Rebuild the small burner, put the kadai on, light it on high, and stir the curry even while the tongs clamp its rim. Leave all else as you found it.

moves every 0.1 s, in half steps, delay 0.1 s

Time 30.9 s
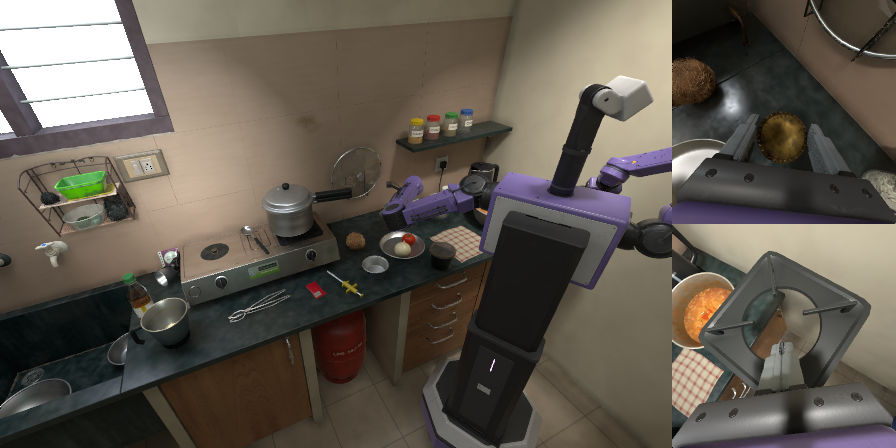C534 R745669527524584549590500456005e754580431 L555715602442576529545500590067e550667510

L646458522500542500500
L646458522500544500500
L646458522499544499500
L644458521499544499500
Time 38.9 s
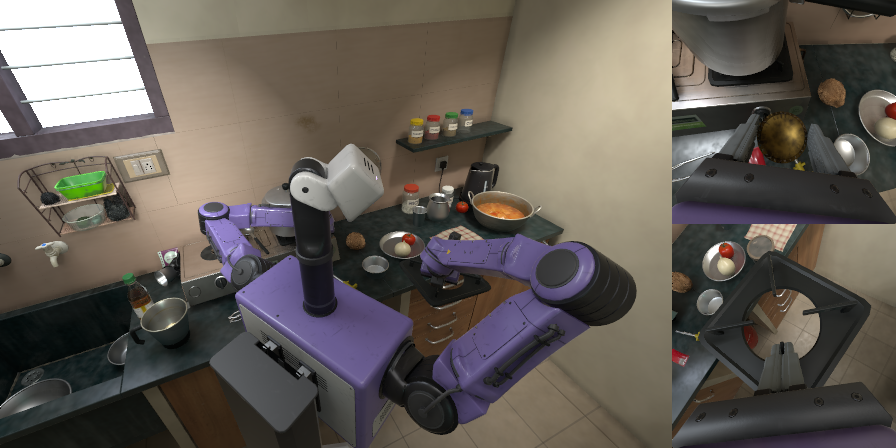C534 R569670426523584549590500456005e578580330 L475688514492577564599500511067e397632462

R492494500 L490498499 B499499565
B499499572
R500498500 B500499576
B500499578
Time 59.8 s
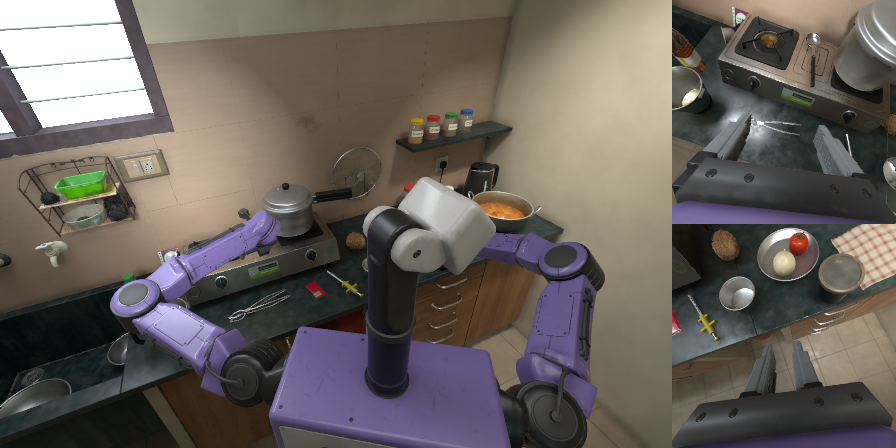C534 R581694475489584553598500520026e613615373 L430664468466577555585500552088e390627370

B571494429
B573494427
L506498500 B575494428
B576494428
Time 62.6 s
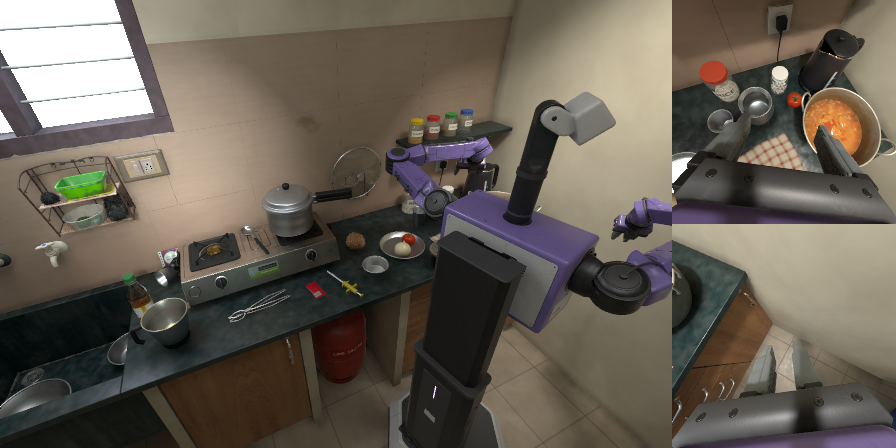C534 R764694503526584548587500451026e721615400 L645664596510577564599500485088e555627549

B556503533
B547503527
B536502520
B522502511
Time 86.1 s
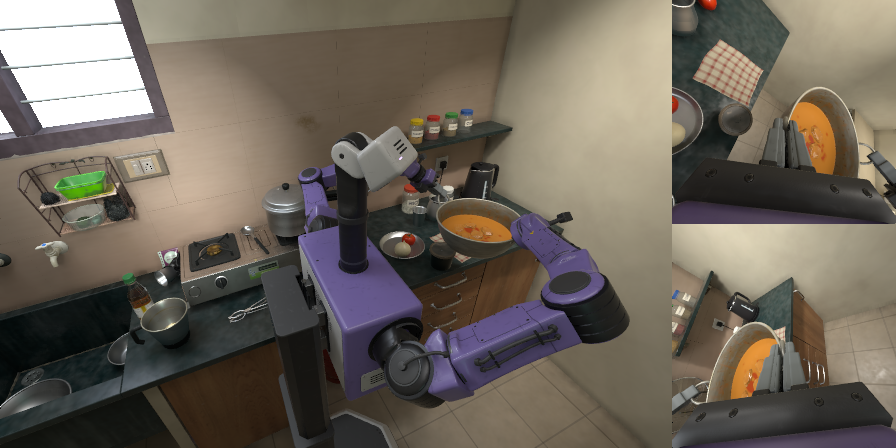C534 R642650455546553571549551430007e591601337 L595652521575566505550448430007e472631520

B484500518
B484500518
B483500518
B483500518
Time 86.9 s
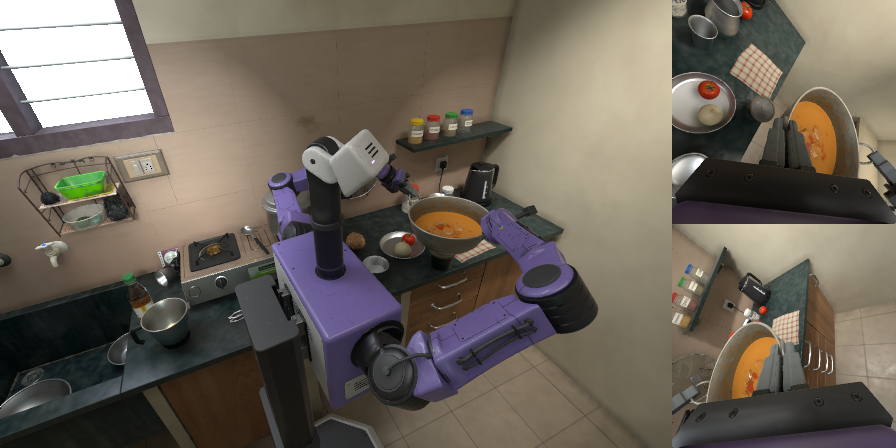C534 R621650464539553575556551435007e583601342 L568652525574566512556448436007e446631512

R494490494 B482500519
L492490494 B482500519
B482500520
B482500520
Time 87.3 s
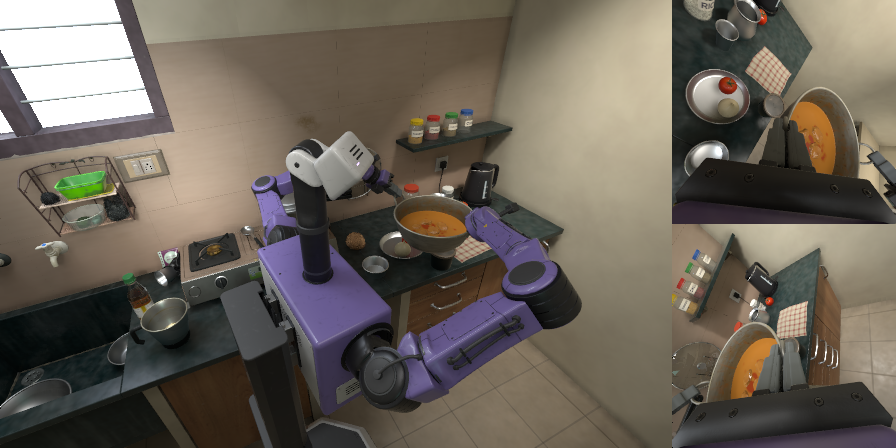C534 R610650468534553577560551438007e579601344 L553652526574566516560448439007e432632507

B482500520
B481500520
B481500520
L493488493 B481500520
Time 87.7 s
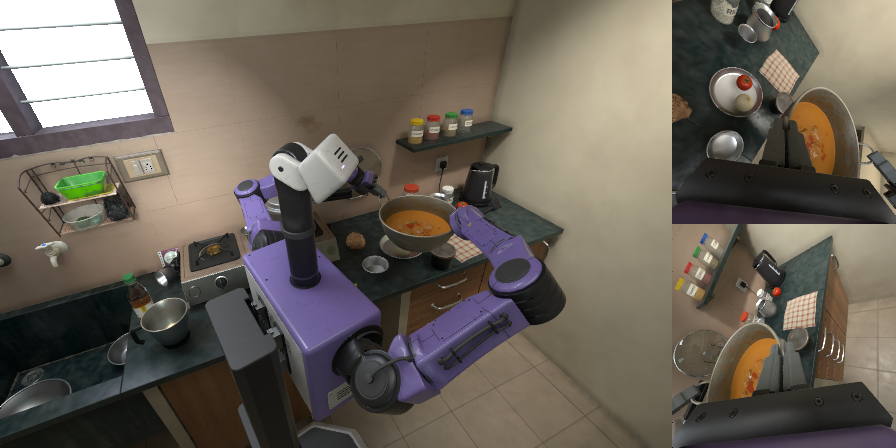C534 R598651472530553579563551442007e574601346 L538652527573566521563448442007e419632500

B482500520
B481500520
B481500521
B481500521
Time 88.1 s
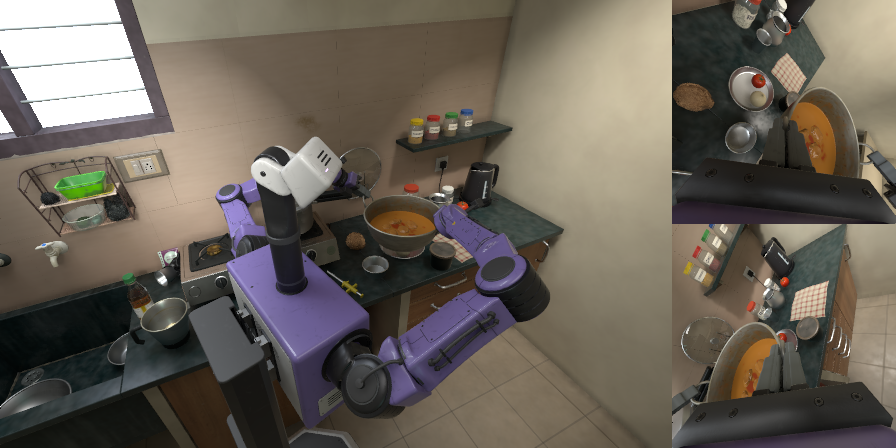C534 R586650475525553581566551446007e569601348 L523652526571566525566448446007e405632493

B482500521
B481500520
B481500520
B481500520
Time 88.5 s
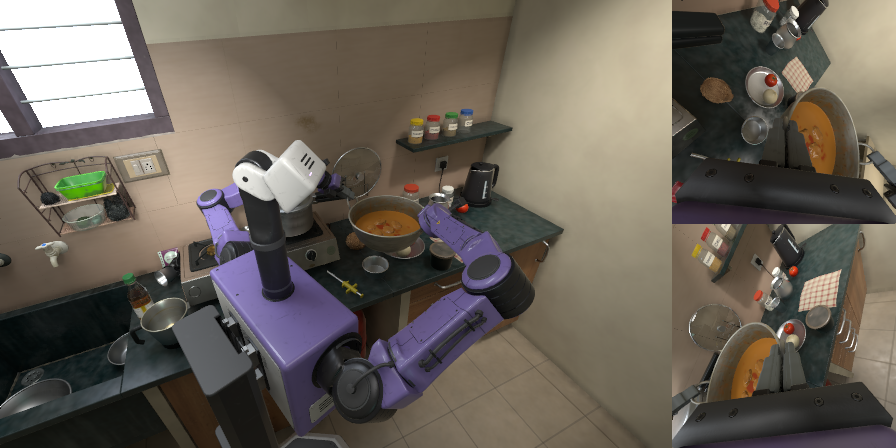C534 R573650477521553582569551449007e564601349 L508652525570566529569448450007e392632485

B481500521
B481500521
B482500521
B482499520
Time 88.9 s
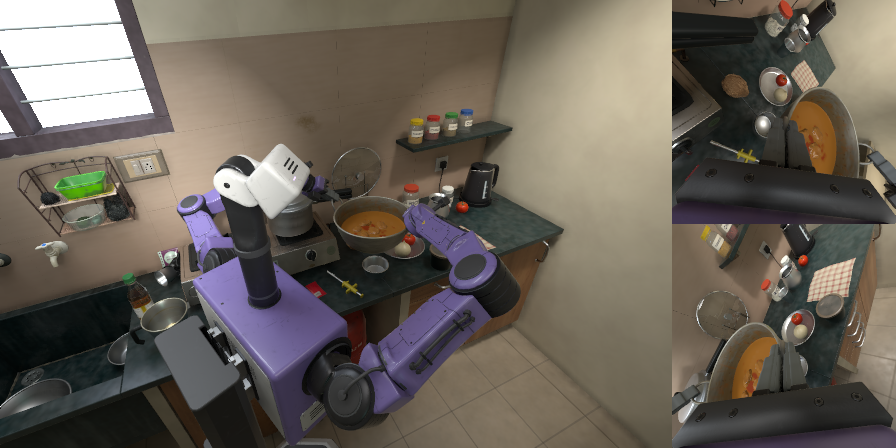C534 R560650478516553583572551453007e558601350 L492652522568566533572448454007e379632476

B481499520
B481499520
B482500519
B482500519
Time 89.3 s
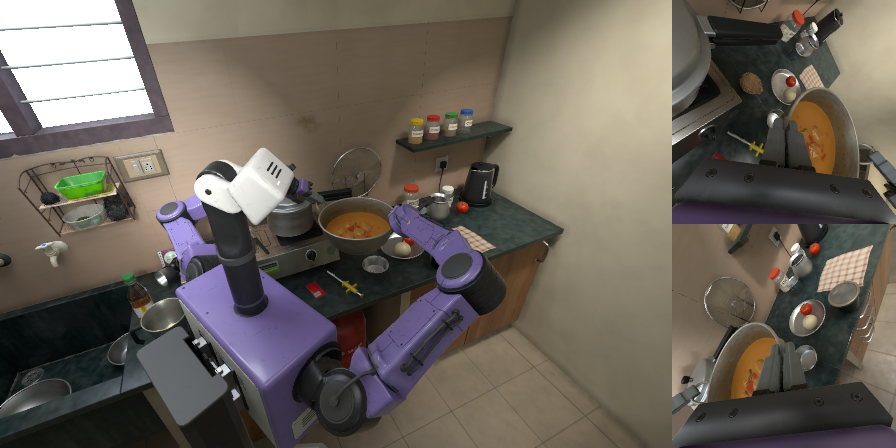C534 R548650480511553584575551458007e553601351 L477652519566566537575448458007e367632466

L499490493 B482500519
L497490491 B482499520
B483499519
L494490491 B483499518
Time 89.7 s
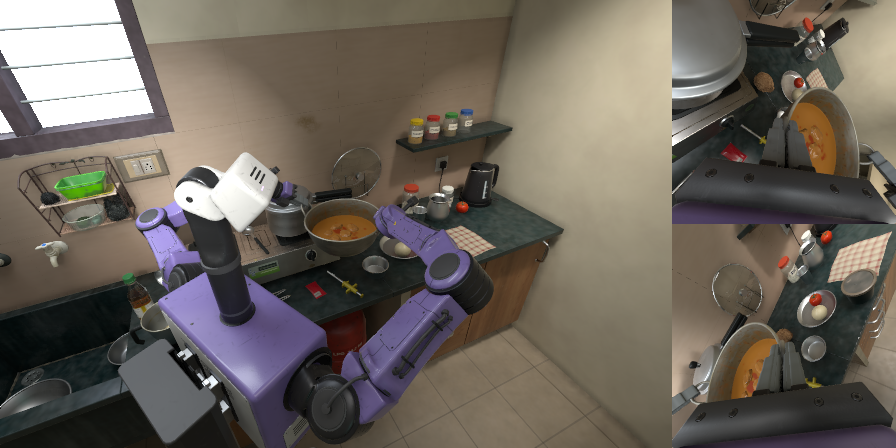C534 R536651480506553585577551462007e548601352 L463652516564566540577448463007e356632456

B483500516
B483500517
B483500517
B483499518
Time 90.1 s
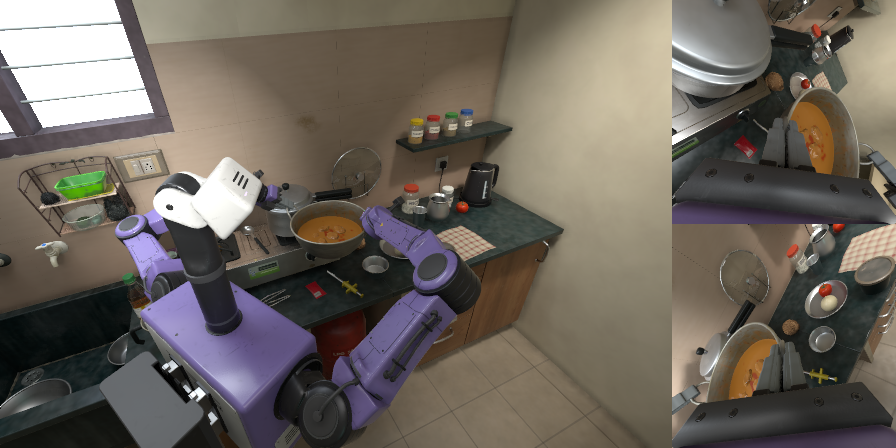C534 R525650479502553585579551466007e543601352 L450652511562566543579448467007e346632447

B484500517
R497488491 B484500517
B484500516
B484500517
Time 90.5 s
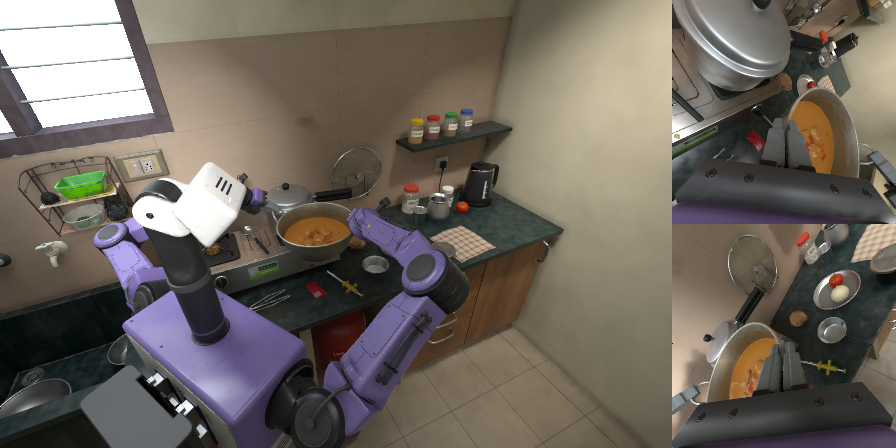C534 R513650478498553585580551470007e539601352 L438652506560566546580448470007e337632437

B485500516
B485500516
B485500516
B486500516
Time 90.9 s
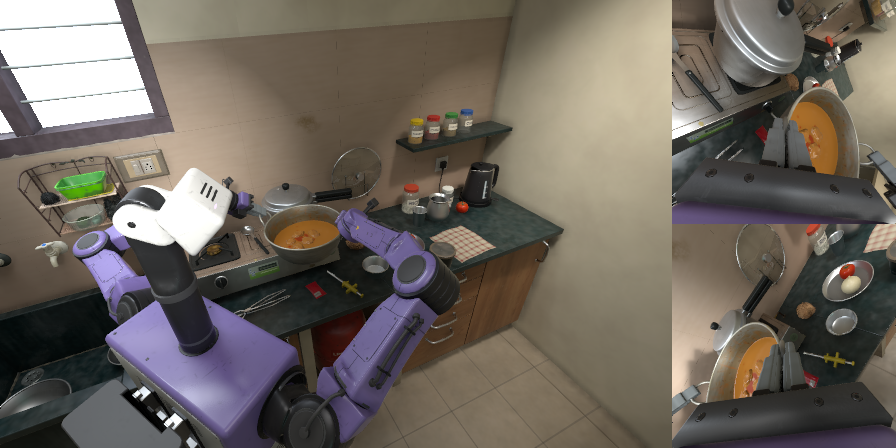C534 R503650476494553585582551474007e534601352 L426652501557566549581448474007e328632427

B486500515
B487500514
B487500514
B487500514
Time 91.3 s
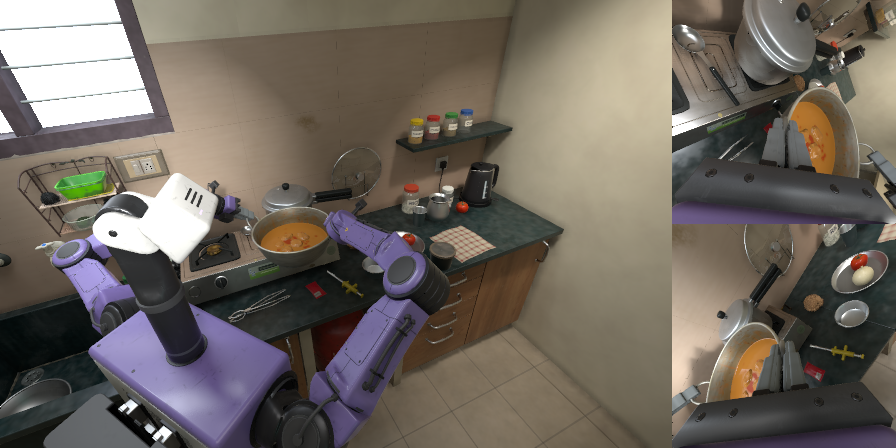C534 R494650475490553584583551477007e530601352 L416652496555566551582448478007e321632418

B487500513
B488500513
B488500513
B488500512
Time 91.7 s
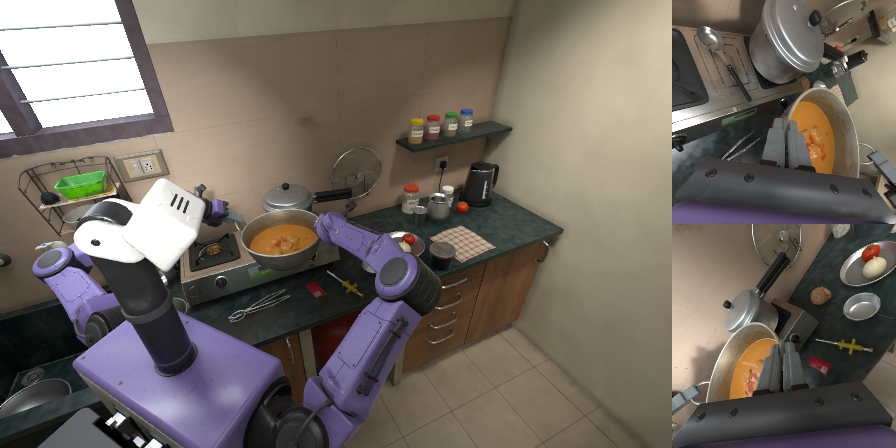C534 R486650473487553584584551480007e527601351 L407652491553566554583448481007e315632409

B489500511
B490500511
B490500511
L499490493 B490500511
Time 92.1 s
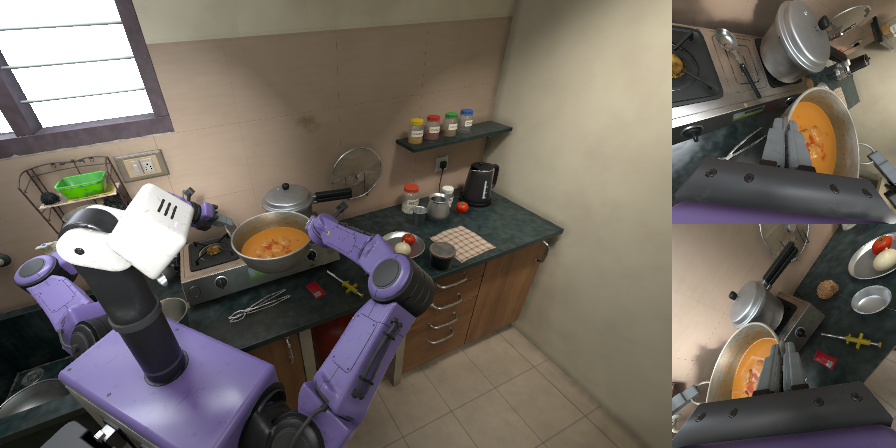C534 R479650471484553583584551483007e523601351 L400652487551566555584448484007e310632401

B490500510
B491500509
B492500509
B492500509
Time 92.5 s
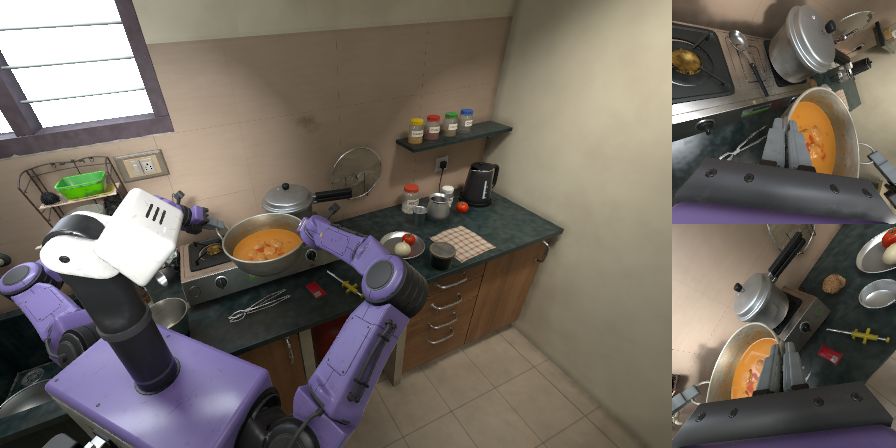C534 R473650469482553583585551485007e521601350 L393652483550566557584448486007e306632395

B492500508
B493500507
B493500507
B494500507
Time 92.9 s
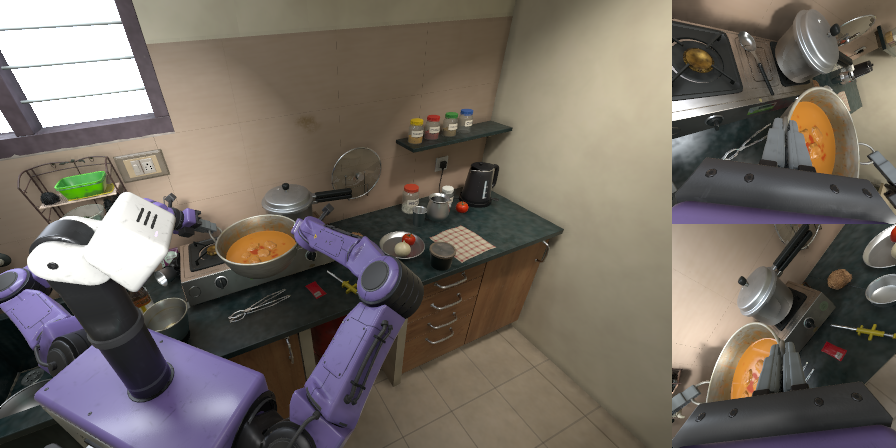C534 R468650468480553582585551487007e519601350 L388652479548566558585448488007e303632389

B494500506
B495500505
B495500505
B496500505
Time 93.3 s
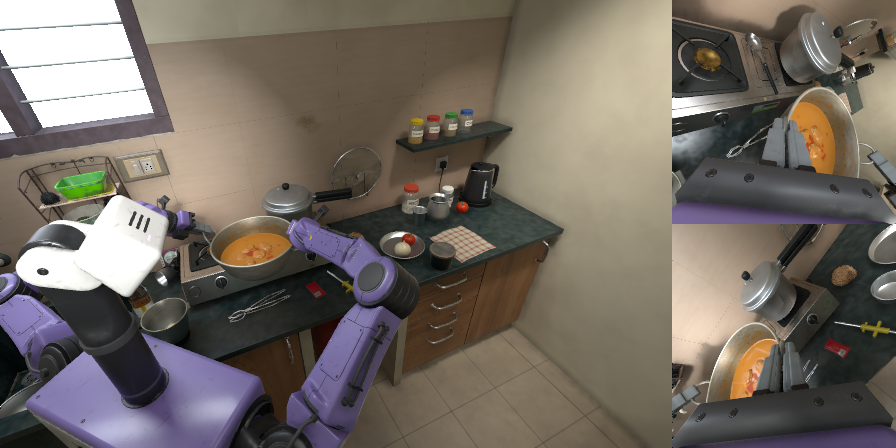C534 R464650466479553582585551489007e517601349 L384652477547566559585448489007e301632385

B496500504
B496500503
B497500503
B498500502
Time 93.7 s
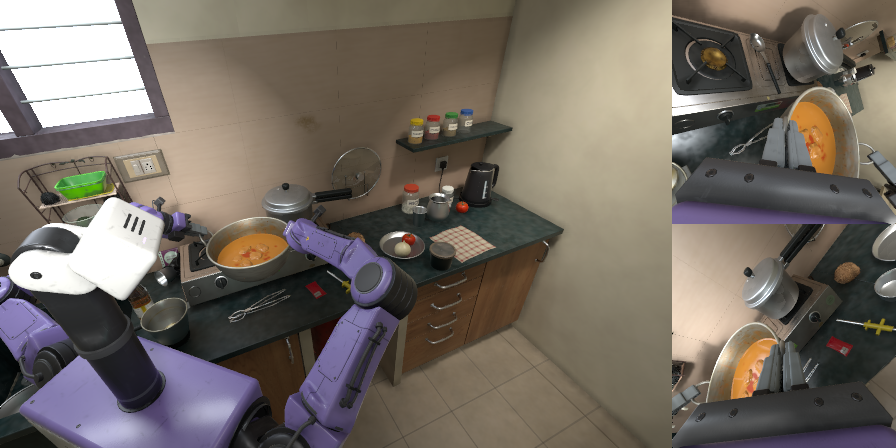C534 R462650465478553582585551490007e516601349 L382652475547566559585448490007e299632382

B498500502
hold
hold
hold
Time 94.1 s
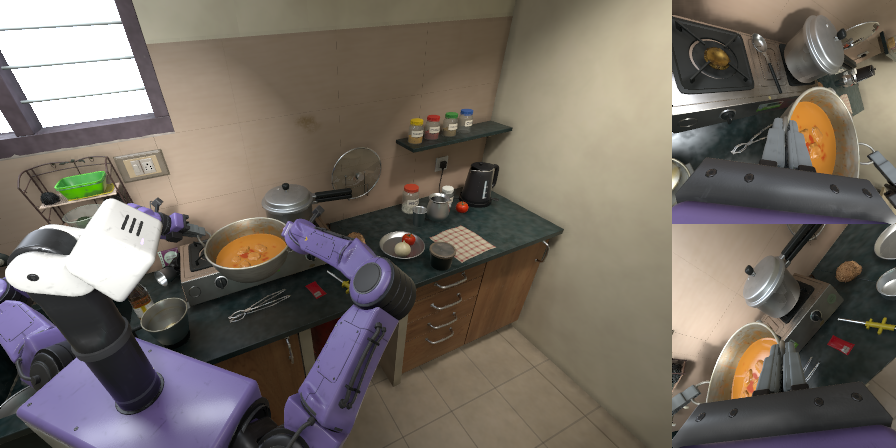C534 R461650465477553582585551490007e515601349 L380652474546566559585448491007e299632380

B500500501
B501500502
B503500503
B504500504
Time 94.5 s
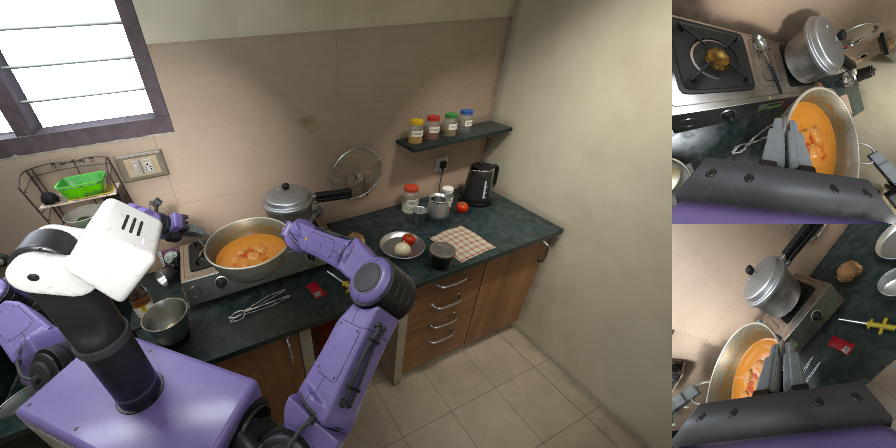C534 R461650465477553582585551491007e515601349 L380652474546566560585448491007e298632380

B505500506
B507500508
B508500509
B509500510
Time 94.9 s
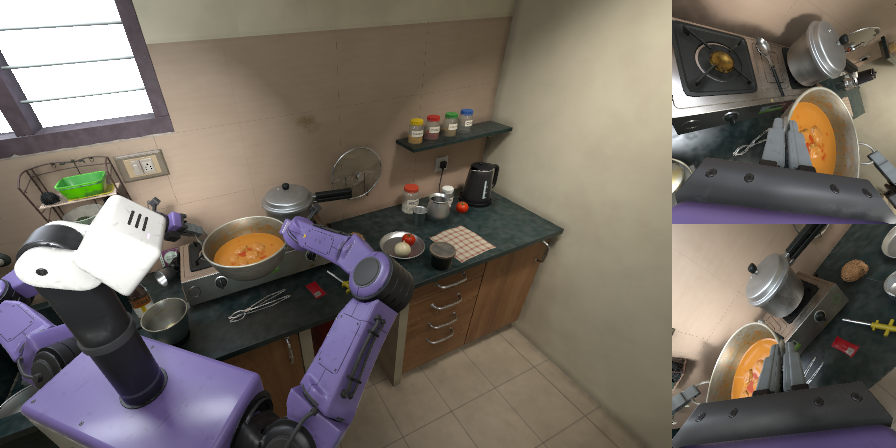C534 R458650468475553581585551492007e515601353 L378652476545566561585448493007e298632380

B510500511
B512500513
B512500514
B513500515
